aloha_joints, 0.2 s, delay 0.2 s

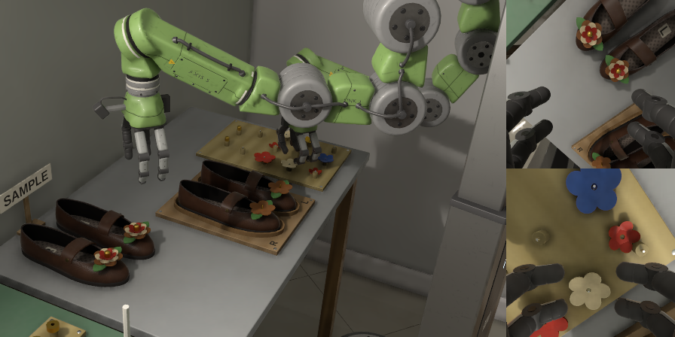R joints -24 -15 33 89 130 135 3, 393 -58 35, -1 0 -100, -87 49 0, 43, tips 18 -29 130, 18 30 131, -18 29 131, -18 -30 131. L joints 39 -5 86 36 111 158 -139, 429 479 240, 0 0 -100, 85 -52 0, 77, tips 18 47 147, 18 -47 147, -18 -47 147, -18 47 147. Torso joints 772. Base. Camera -336 1298 883, 46 -73 -50, -82 -56 6
[0.678, -0.091, 1.499, 0.625, 1.943, 2.752, -2.420, 0.61, 0.018, 0.047, 0.147, 0.018, -0.047, 0.147, -0.018, -0.047, 0.147, -0.018, 0.047, 0.147, -0.419, -0.270, 0.573, 1.549, 2.260, 2.360, 0.045, 0.34, 0.018, -0.029, 0.130, 0.018, 0.030, 0.131, -0.018, 0.029, 0.131, -0.018, -0.030, 0.131, 0.772, 0.000, 0.000, 0.000]

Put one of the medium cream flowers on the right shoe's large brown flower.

[0.678, -0.091, 1.499, 0.624, 1.943, 2.751, -2.420, 0.62, 0.018, 0.047, 0.147, 0.018, -0.047, 0.147, -0.018, -0.047, 0.147, -0.018, 0.046, 0.147, -0.403, -0.250, 0.544, 1.532, 2.305, 2.332, 0.055, 0.34, 0.018, -0.029, 0.130, 0.018, 0.030, 0.131, -0.018, 0.030, 0.131, -0.018, -0.030, 0.131, 0.772, 0.000, 0.000, -0.001]
